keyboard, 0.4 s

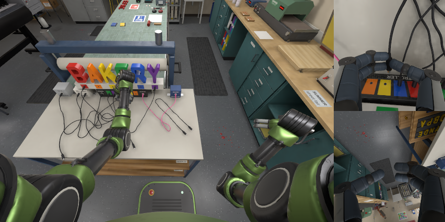R 485 585 318, -12 86 49, -98 -19 11, 18, tips 0 -18 130, 12 17 130, -12 17 130. L -284 697 561, 5 100 0, -100 5 7, 2, tips 0 9 125, 12 -10 130, -12 -10 131. Base. Head 0 55. Camera 747, 0 82 57, 100 0 0

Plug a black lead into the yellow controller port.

L> d4 f9 w9 x2
